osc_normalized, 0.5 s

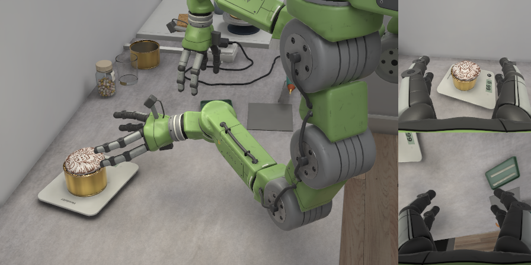R 587 -122 969, 4 1 -100, 21 -98 -1, 109, tips 19 -62 147, 18 63 146, -18 63 146, -18 -62 147. L 617 164 925, 85 45 -26, 47 -88 0, 126, tips 18 74 147, 18 -74 146, -18 -74 147, -18 74 146. Camera -293 977 1711, 53 -65 -54, -79 -62 -2

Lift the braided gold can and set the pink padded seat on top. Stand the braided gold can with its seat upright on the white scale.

[0.000, 0.000, 0.000, 0.000, 0.000, 0.000, -0.74, 0.000, 0.000, 0.000, 0.000, 0.000, 0.000, 0.000, 0.000, 0.000, 0.000, 0.000, 0.000, -0.045, -0.028, 0.087, 0.000, 0.000, 0.000, -1.00, 0.000, 0.000, 0.000, 0.000, 0.000, 0.000, 0.000, 0.000, 0.000, 0.000, 0.000, 0.000]
